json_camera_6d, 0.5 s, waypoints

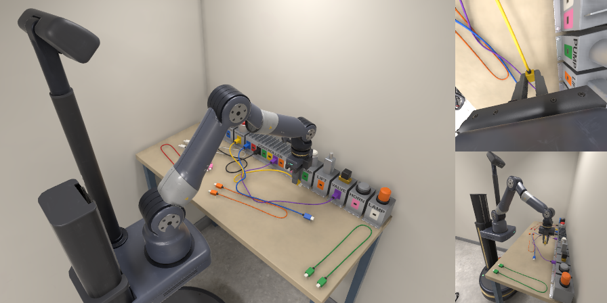R 263 104 1249, 3 80 59, 67 -46 58, 17. Base. Camera 939, -3 -80 -60
{"arm": {"position": [0.263, 0.104, 1.249], "rotation": [-0.740, -0.382, 0.554, 0.672, -0.456, 0.583], "gripper": 0.017}, "base": [0.000, 0.000, 0.000]}

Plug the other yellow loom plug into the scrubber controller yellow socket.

{"arm": {"position": [0.214, 0.066, 1.287], "rotation": [-0.962, 0.001, 0.273, 0.219, -0.592, 0.776], "gripper": 0.000}, "base": [0.000, 0.000, 0.000]}
